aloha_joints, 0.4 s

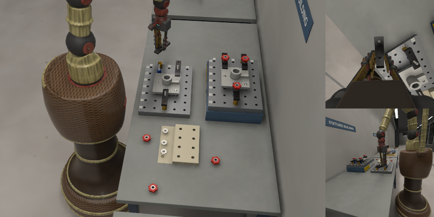R joints -45 8 37 105 2 30 -13, 357 337 133, -1 1 -100, 84 -54 -1, 28. Torso joints 269. Base. Camera 494 -1280 1427, -5 67 -74, 100 8 0
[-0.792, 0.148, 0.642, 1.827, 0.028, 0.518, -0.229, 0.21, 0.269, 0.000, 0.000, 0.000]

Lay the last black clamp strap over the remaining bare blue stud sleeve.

[-0.639, 0.017, 0.677, 1.979, 0.007, 0.467, -0.825, 0.13, 0.269, 0.000, 0.000, 0.000]
